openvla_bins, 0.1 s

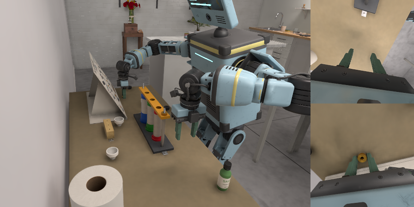R -216 -53 1452, -4 89 45, 26 44 -86, 29. L 111 114 770, -4 89 45, 94 -12 33, 52. Base. Camera 1513, 4 -89 -45

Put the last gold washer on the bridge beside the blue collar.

128 128 128 128 128 128 44 128 128 128 128 128 128 120 128 128 128
